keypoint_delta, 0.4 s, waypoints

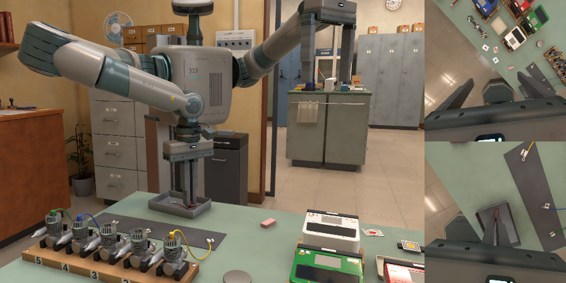R -63 334 859, 0 100 0, -85 0 -53, 7. L 262 7 779, 0 100 0, -81 0 -58, 128. Camera 365, 0 20 98, 100 1 0

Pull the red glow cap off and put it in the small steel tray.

R499507501496499495507499502 L500500500500500500500500500
